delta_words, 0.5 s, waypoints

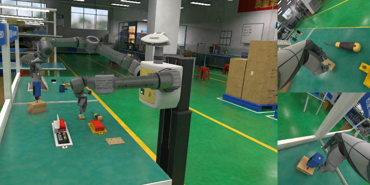R -709 308 1727, 0 100 0, -84 0 55, 45, tips 12 9 134, 16 93 135, 7 47 80, -11 43 71. L -358 508 1628, -7 100 0, -7 0 -100, 20, tips 16 -33 134, 26 -69 135, 7 -70 135, -11 -44 68. Base. Camera 568, 1 21 98, 100 -6 0

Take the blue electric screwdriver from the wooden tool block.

R away 1 close 1t500500500i500500500m500500499r500500499 L down 21 away 1 tipaway 0 close 2t500499500i500500500m500502501r500501503 B500500500
